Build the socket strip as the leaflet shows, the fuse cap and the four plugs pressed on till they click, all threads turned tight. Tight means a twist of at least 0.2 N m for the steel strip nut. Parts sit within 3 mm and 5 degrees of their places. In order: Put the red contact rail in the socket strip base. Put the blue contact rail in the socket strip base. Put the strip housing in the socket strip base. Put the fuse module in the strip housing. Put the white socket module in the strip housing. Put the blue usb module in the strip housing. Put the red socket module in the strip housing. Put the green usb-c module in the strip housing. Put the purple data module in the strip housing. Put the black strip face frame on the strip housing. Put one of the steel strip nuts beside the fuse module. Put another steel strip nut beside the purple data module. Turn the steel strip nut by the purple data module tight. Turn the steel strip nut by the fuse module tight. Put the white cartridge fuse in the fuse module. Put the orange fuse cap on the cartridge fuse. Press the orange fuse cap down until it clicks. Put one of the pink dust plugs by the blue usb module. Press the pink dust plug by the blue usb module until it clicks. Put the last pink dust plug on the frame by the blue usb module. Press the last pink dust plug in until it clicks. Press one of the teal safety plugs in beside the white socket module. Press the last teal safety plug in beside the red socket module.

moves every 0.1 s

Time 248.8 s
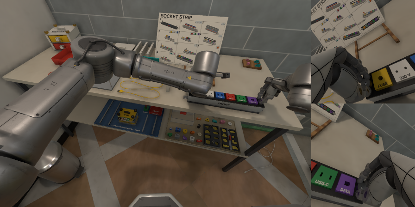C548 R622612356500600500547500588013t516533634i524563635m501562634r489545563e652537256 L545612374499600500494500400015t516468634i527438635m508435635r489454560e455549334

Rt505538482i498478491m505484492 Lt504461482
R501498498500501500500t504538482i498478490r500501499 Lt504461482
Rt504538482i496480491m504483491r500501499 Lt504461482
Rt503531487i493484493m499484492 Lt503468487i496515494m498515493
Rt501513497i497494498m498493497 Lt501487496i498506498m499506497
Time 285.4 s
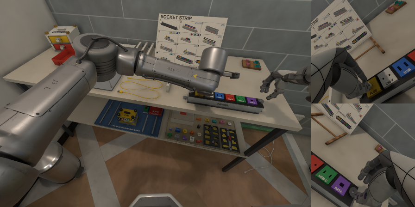C548 R623602356500600500515500599028t515528634i525573636m507573635r489543571e650525251 L554606371500600504478504403000t517459634i517438635m507451568r488453560e458547334

Lt499491497
L499501499501500500500t499491497
Lt499491497
Lt499491497
Lt499488496i502513496m500500501r500501501
Lt500478491i504523490m500500502
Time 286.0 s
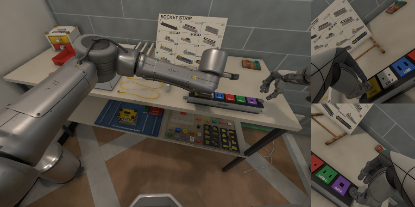C548 R623602356500600500515500599028t515528634i525573636m507573635r489543571e650526251 L554606371500600505478505403000t517459634i517438635m507451568r488453560e458547334

Lt502468485i506532484m500500501
Lt503468484i505532483
Lt503468484m500500499
Lt503468484
Lt501475489i504525488m500500499r500499499
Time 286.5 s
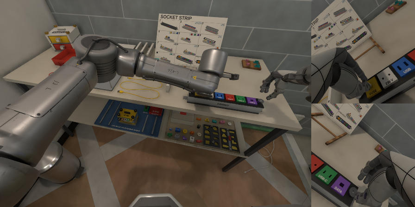C548 R623602356500600500515500599028t515528634i525573636m507573635r489543571e650525251 L554606371500600504478504403000t517458634i518439635m507451568r488454561e458547334

Lt500483493i503517493m500499498r500499498
Lt500484494i502516494r500499499
L499500499t501479491i503521491
L499502498t500485495i502514495
L499505498t500482494i502518493m500501501
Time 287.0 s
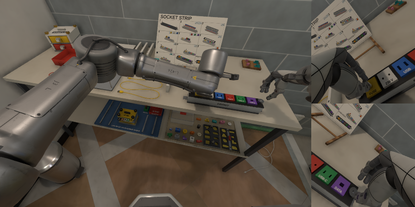C548 R623602356500600500515500599028t515528634i525573636m507573635r489543571e650525251 L554607371500600505478505403000t517459634i520439635m507450567r488453560e458548334

L499507498t501479492i501521491
L498509498t502475490i503524489r500501500
L498510498t502472487i505527486
L498511498t503469485i506530484
Lt503468484i505531483
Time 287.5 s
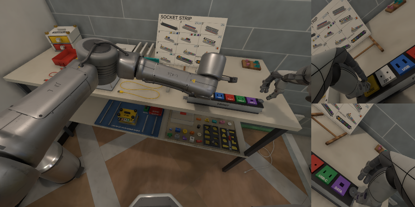C548 R623602356500600500515500599028t515528634i525573636m507573635r489543571e650526251 L554610371501600505478505403000t517458634i518439635m507451567r488454560e458550334

Lt503469484
Lt503469485
L499504498t503469485
Lt502476490i504525489
L499503498t501492497i501509497
